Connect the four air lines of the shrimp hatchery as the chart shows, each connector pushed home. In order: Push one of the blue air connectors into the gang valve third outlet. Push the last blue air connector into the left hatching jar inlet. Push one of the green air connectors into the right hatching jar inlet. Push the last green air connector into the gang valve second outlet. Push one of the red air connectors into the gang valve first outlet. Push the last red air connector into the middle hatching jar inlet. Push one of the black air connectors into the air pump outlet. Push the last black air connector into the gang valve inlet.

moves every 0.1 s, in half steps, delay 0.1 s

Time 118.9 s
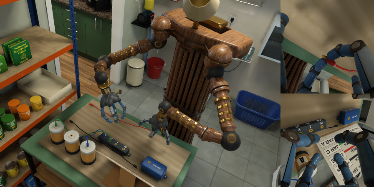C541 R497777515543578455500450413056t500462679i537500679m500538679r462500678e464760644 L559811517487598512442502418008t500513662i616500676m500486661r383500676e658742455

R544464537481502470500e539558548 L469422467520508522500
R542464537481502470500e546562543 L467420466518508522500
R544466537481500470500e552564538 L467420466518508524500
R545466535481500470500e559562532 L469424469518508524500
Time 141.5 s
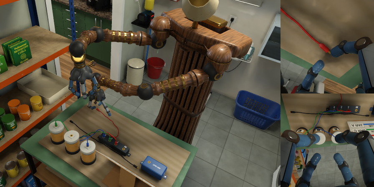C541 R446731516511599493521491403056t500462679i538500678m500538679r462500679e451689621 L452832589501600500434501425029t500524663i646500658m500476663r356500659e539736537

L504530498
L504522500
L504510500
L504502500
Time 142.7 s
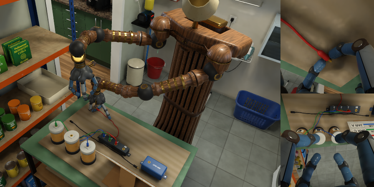C541 R446731516511599493521490403056t500462679i538500678m500538679r462500679e451689621 L452838589500600500434500425015t500517662i646500657m500483663r357500661e539739539

Lt500496500m500505500
Lt500500501m500501500
Lt500497498i498500502m500506497r498500498
Lt500494495i494500505m500510493r502500502
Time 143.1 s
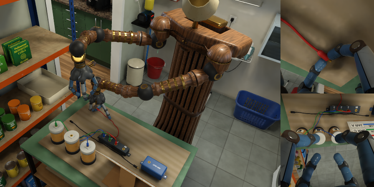C541 R446731516511599493521490403056t500462679i538500678m500538679r462500679e451689621 L452838589500600500434500425010t500515663i646500658m500485663r357500661e539739539

L502502498t500492494i492500506m500513491r506500505
Li492500506r508500506
Lr508500506
Li492500506r506500505
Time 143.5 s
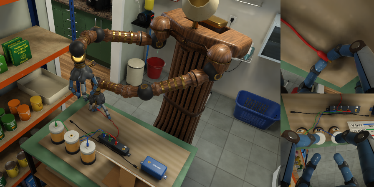C541 R446731516511599493521491403056t500462679i538500678m500538679r462500679e451689621 L452838589501600500434500425008t500513662i643500660m499486662r365500667e539739539

Lr507500504
Lr504500502
L502498498
L502492498
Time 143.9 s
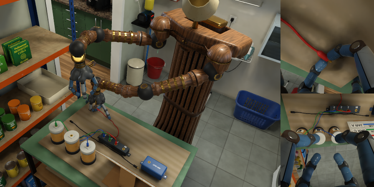C541 R446731516511599493521490403056t500462679i538500678m500538679r462500679e451689621 L452838589501600500434500425008t500513662i642500660m499486662r375500673e539739539

L502484500
L504474500i492500506
L504466500i492500505
L504454498500498502500i492500505
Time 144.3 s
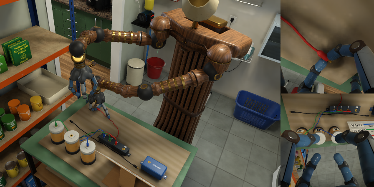C541 R446731516511599493521490403056t500462679i538500678m500538679r462500679e451689621 L452834589500600500434500425008t500513662i635500666m500486662r377500675e539737536

L506444497500494500500i492500505e496472483
L509442491504484500500i493500504e497472474
L509442489506474501500i493500504
L511444487506468501500i494500503
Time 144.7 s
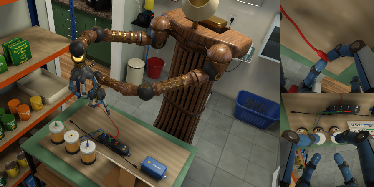C541 R446731516511599493521490403056t500462679i538500678m500538679r462500679e451688621 L453823588499600501441500419008t500513662i625500672m500486662r377500675e540731528

L513444487506468501500i495500503
L514444485506468501500i495500503
L512444485506466501500
L512444485508466501500i496500502e508484467
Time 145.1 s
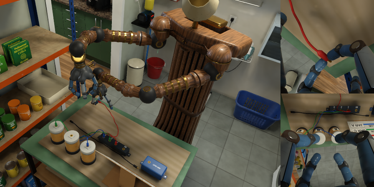C541 R446731516511599493521490403056t500462679i538500678m500538679r462500679e451689621 L455810585496600505464503407008t500513662i619500675m500486662r377500675e542728519

L513444487508468499500e507480469
L514444485506468499500
L512444485506468499500
L512444485508468499500
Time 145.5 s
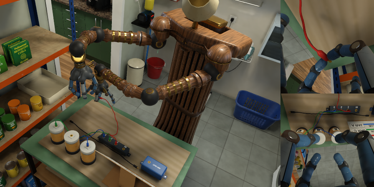C541 R446731516511599493521490403056t500462679i538500678m500538679r462500679e451689621 L457798582494599509489508401008t500513662i616500677m500486662r377500675e545724511

L514444485508468497500
L514444485508468497500e511484475
L514446483508468499500e511482473
L516448480508468499500e513488471
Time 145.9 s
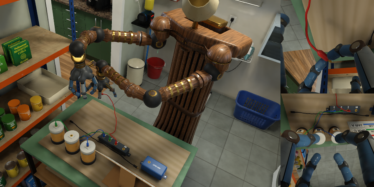C541 R446731516511599493521490403056t500462679i538500678m500538679r462500679e451689621 L459786579492599514515515402008t500513662i616500677m500486662r377500675e548721503

L519450476508468497500e515492471
L521452472509468495500e517492470
L523454470511468495500
L526460466510468497500
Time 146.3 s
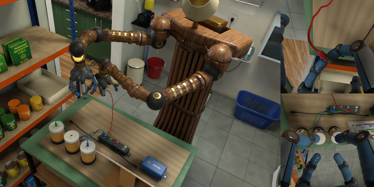C541 R446731516511599493521490403056t500462679i538500678m500538679r462500679e451689621 L463775573489598518539521410008t500513662i616500677m500486662r377500675e553719495

L528462463508470497500
L530468459509470495500
L531474457511468493500e532504461
L533480455511468493500e536508460
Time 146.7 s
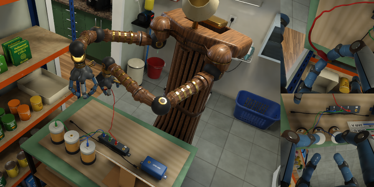C541 R446731516511599493521490403056t500462679i538500678m500538679r462500679e451689621 L469767565487597522561525425008t500513662i616500677m500486662r377500675e560720486

L533484455511470495500e538510460
L533490453511470495500
L533494451511468493500
L535498451511468493500
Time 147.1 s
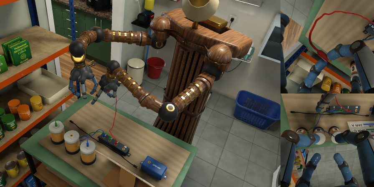C541 R446731516511599493521490403056t500462679i538500678m500538679r462500679e451689621 L475765555484595526578528444008t500513662i616500677m500486662r377500675e570723476

L535500453511470493500
L535502453511470491500
L533504451511470491500e547520471
L533508451511470493500e549518471
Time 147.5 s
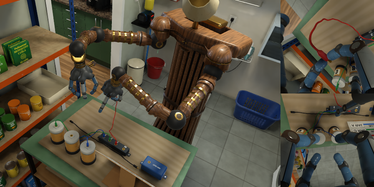C541 R446731516511599493521490403056t500462679i538500678m500538679r462500679e451689621 L483765544482594531591527468008t500513662i616500677m500486662r377500675e582728469

L533508453511470493500
L535510453511470491500
R506500503 L533514453511470489500
R515510512492504495500 L533516455511470491500
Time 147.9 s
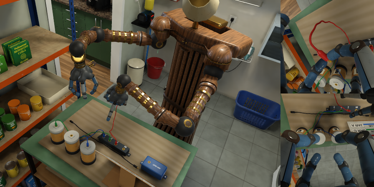C541 R446731516511599493521490403056t500462679i538500678m500538679r462500679e451689621 L490767534480592534597524493008t500513662i616500677m500486662r377500675e594734464

R526520521483510488500 L533518455513470491500
R531526529477512486500 L531520457513472489500e552530487
R535530534476512483500 L530524459511472489500e547524489
R537534534474512481500 L530526459511470489500
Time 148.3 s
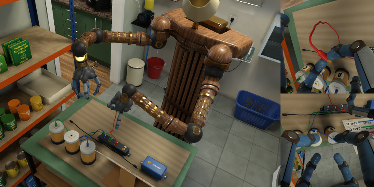C541 R451736520518596479513477404056t500462679i538500678m500538679r462500679e448701637 L496772524478590538597516518008t500513662i616500677m500486662r377500675e606741461

R539534532474514481500 L528526459511470489500
R539534530476514479500e510588577 L528528459511472489500
R539534530476512479500e517588572 L528530463511474489500
R539534532476510479500e525598571 L523524470511480491500
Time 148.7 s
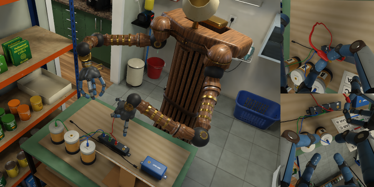C541 R460744526527587459498458409056t500462679i538500678m500538679r462500679e450721655 L502778515476588541591506540008t500513662i616500677m500486662r377500675e617748460

R539534532476510477500e533604566 L516518478507484495500
R537534532476510477500e542604561 L509508489502492496500
R539534532476510477500e550606558 L504500498500498498500
R539534530476510477500e559606552 L502498500
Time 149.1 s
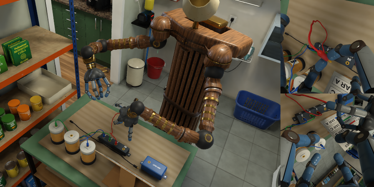C541 R468751533536573442483443419056t500462679i538500678m500538679r462500679e459744671 L505782511476587543587500549008t500513662i616500677m500486662r377500675e620751460

R539534530478510478500
R539536530478508476500
R539536530478508476500
R539534528478506478500
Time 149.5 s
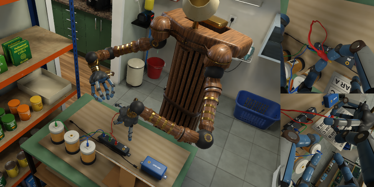C541 R476758539543554427466435432056t500462679i538500678m500538679r462500679e477768682 L505782511476587543587500549008t500513662i616500677m500486662r377500675e620751460

R539534528478506478500e596590522
R536532526482504478500
R528526521486504482500
R517514510493502491500
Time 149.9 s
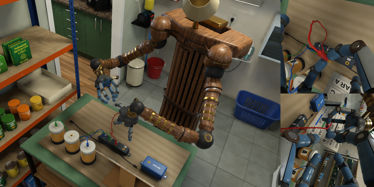C541 R484765545546534418451432445056t500462679i538500678m500538679r462500679e499787686 L505782511476587543587500549008t500513662i616500677m500486662r377500675e620751460

R508502503
hold
hold
R516508480498500498500
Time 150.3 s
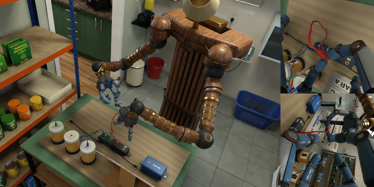C541 R485766546547531417450433446056t500462679i538500678m500538679r462500679e500787686 L505782511476587543587500549008t500513662i616500677m500486662r377500675e620751460

R531518455t500502500i498500500m500497500r502500500
R541524432t500504500i496500500m500495500r504500500
R549528421t500507500i493500500m500493500r507500500e491512451
R547528420t500504500i490500500r506500500e489510451
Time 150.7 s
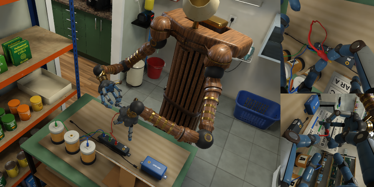C541 R492770534547530417449433446050t500465679i536500679m500535679r465500679e500791677 L505782511476587543587500549008t500513662i616500677m500486662r377500675e620751460

R544526426t500504500i496500500m500495500r505500500e491510451 L502498500502500502500
R538520440t500504500i495500500m500495500r505500500e494510457 L502498502
R531514453t500501500i499500500m500499500r501500500e498508466 L504498502500500500500
R521510468t500507497i488500495m500489495r511500495e497504474
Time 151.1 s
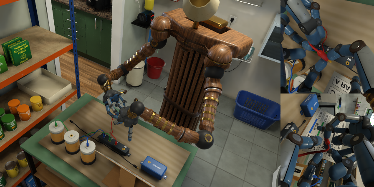C541 R501776519548530417449433446038t500471679i529500679m500528679r471500679e499793668 L505782511475586544587500549008t500513662i616500677m500486662r377500675e620751461

R514508479t500502500i498500500m500497500r502500500e498502482
R507504491t500503501i498500501m500497501r502500501
R504500496t500501501i500500502m500499502r500500502
Rt500504501i497500501m500496501r503500501
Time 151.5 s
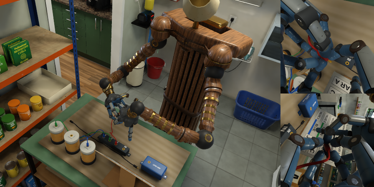C541 R503778515547530417449433447030t500475679i524500678m500524679r475500678e499794666 L505782511475587543587500549008t500513662i616500677m500486662r377500675e620751461

Rt500504500i496500500m500495500r504500500
Rt500505500i495500500m500495500r505500500
Rt500505500i495500500m500494500r505500500
Rt500505500i495500500m500494500r505500500
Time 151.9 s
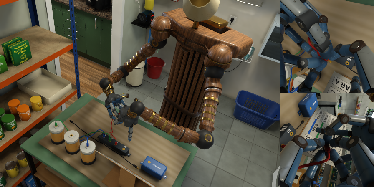C541 R503778515547530417449433447019t500480679i520500679m500519679r479500679e499794666 L505782511475587543587500549008t500513662i616500677m500486662r377500675e620751461

Rt500505500i495500500m500494499r506500500
Rt500505500i494500500m500493499r507500499
Rt500501500i494500500m500493499r508500499
Rt500500499i498500499m500497499r509500498
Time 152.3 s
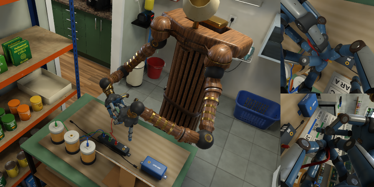C541 R503778515547530417449433447012t500484680i516500680m500515681r482500681e499794666 L505782511475587543587500549007t500513662i616500677m499486662r377500675e621751461

Rm500498498r510500498
Rr511500497
Rt500508496i486500493m499485493r515500491
R504498500498498500500t500518490i471500482m499471482r528500480 Lm502510494
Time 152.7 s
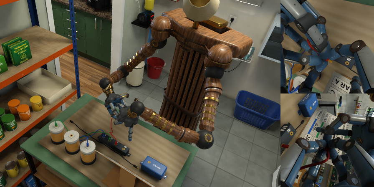C541 R503778515547530417449433447012t500484679i516500680m501515680r485500683e499794666 L505782511475587543587500549007t500514662i616500677m498487661r377500675e621751461

Rt500526483i460500471m499460471r540500468 Lt500496497m501505497r497500498
Rt500527482i461500470m499460469r542501466 Lt500499500m500501500r499500500
Ri462500472m500461470r542501467 Lt500501500m500499500
Ri463499472 Lt500501500m500498500
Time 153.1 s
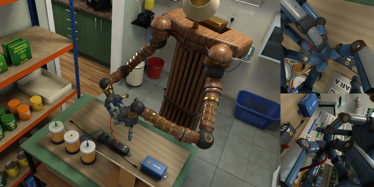C541 R502778515547530417449432447007t500485679i512500679m500512679r485500681e499794666 L505781511475587543587500549008t500515663i616500677m498487661r377500675e621751460

Rr542500467 Lt500502499m501497500
Lt500503500m501496501r501500501
Lt500509500i514500493m502489502r489500493
Lt500509501i517500491m502487503
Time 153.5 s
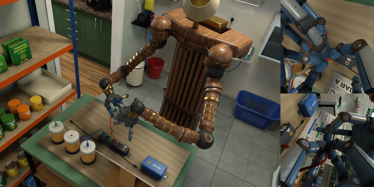C541 R503778515547530417449432447007t500485679i512500679m500512679r486499681e499794666 L505782511475587543587500549012t500517662i616500676m498486660r376500674e621751461

Lt500508501i517500490m503487503r484500488
Rt500524485i466499476m500465474r538501472 Lt500502501i515500490m502490504r491500493
Rt500526482i463499472m500462470r541501468 Lt500499500i516500489m500497502r492500493
L502498502t500498500i518500487m499502500r493500494
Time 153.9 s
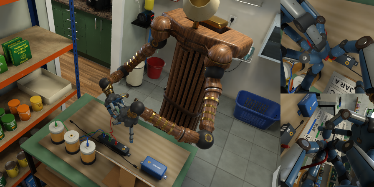C541 R503777515547530417449432447007t500485679i513501679m500512679r486499681e499794666 L505782510475587543587500549034t500526663i628500671m501472663r361500663e621751461

Lt500498500i520500485m499504499r494500495
Rm501462470 L502496502i522500483
L504492498i523501481
L509486491i524501478m500501500
